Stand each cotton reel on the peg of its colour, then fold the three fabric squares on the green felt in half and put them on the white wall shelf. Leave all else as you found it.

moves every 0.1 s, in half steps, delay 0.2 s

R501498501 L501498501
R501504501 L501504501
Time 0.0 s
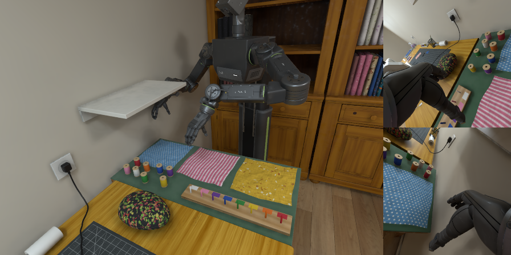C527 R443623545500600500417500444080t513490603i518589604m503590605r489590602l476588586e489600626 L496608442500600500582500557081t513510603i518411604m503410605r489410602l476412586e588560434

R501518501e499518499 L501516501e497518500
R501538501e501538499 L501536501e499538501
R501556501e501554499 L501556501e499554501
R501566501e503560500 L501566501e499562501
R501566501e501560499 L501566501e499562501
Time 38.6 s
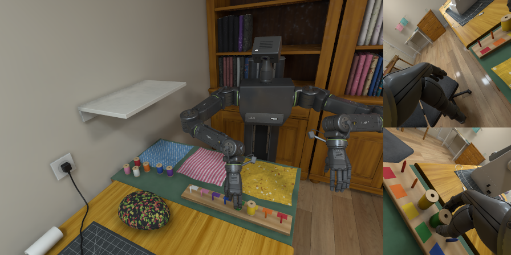C527 R529653394500600500485500401032t512515605i520561606m506559606r492536547l481536543e489605479 L614636397500600500528500596081t513510603i518411604m503410605r489410602l476412586e690605448

Rr500499505l500500503
Rr500499504l500500501
Rr500500502l500500501
Rl500500501
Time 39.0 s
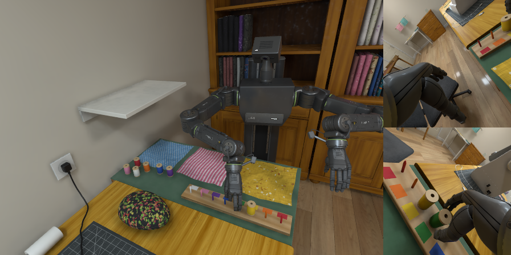C527 R529653394500600500485500401054t512506604i520572606m506572606r492534554l482534548e489605479 L614636397500600500528500596081t513510603i518411604m503410605r489410602l476412586e690605448

Rr500500501l501499502
Rt500500501
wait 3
R500490503
R500480503
R499466501
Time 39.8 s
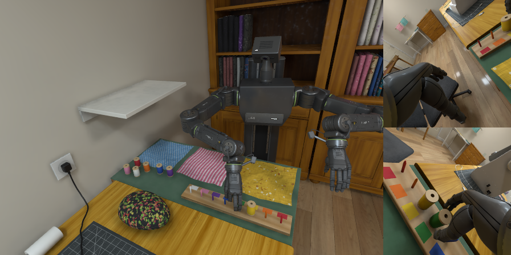C527 R529653394500600500485500401054t512506605i520572606m506572606r492534556l482533550e489605479 L614636397500600500528500596081t513510603i518411604m503410605r489410602l476412586e690605448

R497454503
R490444509
R478442520
R459454538500504500500
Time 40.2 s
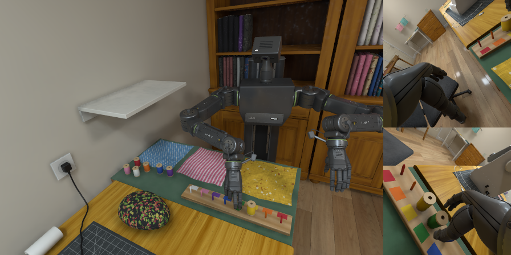C527 R529649394500600500485500401054t512506605i520572606m506572606r492534556l482533550e489603479 L614636397500600500528500596081t513510603i518411604m503410605r489410602l476412586e690605448

R438470554500510500500
R425484569500514500500
R415494576500516500500e437492579
R409498581500518500500
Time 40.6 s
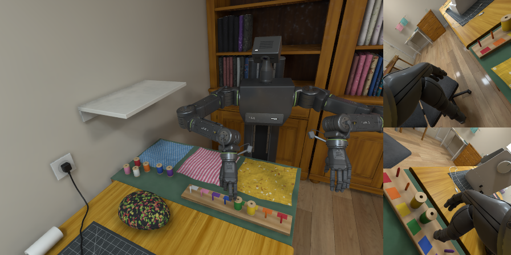C527 R523642399500600500482500402054t512506605i520572606m506572606r492534556l482533550e482600486 L614636397500600500528500596081t513510603i518411604m503410605r489410602l476412586e690605448

R407500582500518500500
R407500582500518500500
R407500582500518500500
R407500582501518499500
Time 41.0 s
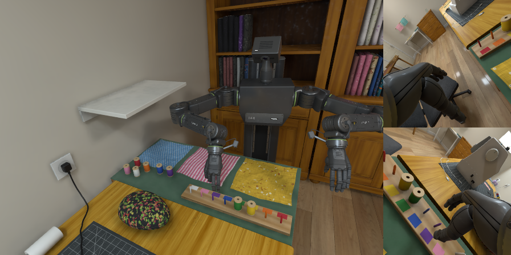C527 R509641411500600499473499404054t512506605i520572606m506572606r492534556l482533550e472599500 L613636397500600500528500596081t513510603i518411604m503410605r489410602l476412586e690605448

R409498584503518500500
R409498584503518500500
R409498584501518501500
R407500582500518500500
